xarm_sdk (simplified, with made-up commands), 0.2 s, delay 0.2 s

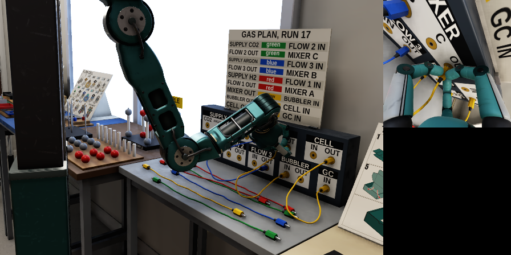R 601 115 140, 80 27 -53, 52 -74 42, 9, tips 0 -17 137, 5 3 132, -14 8 137. Base. Camera -50 -882 456, 31 93 -22, 95 -31 3
arm.set_servo_cartesian([600.7, 114.7, 139.8, 141.7, -47.6, 65.4])
arm.set_gripper_position(55)
arm.move_thumb(0.0, -17.1, 136.6)
arm.move_index(4.7, 2.7, 131.9)
arm.move_middle(-14.4, 8.3, 136.5)
base.move(0.0, 0.0, 0.0)

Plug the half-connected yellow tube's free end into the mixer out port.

arm.set_servo_cartesian([600.7, 114.7, 139.1, 135.3, -51.7, 71.0])
arm.set_gripper_position(101)
arm.move_thumb(0.0, -21.7, 136.7)
arm.move_index(9.1, 5.2, 131.8)
arm.move_middle(-18.7, 10.3, 136.6)
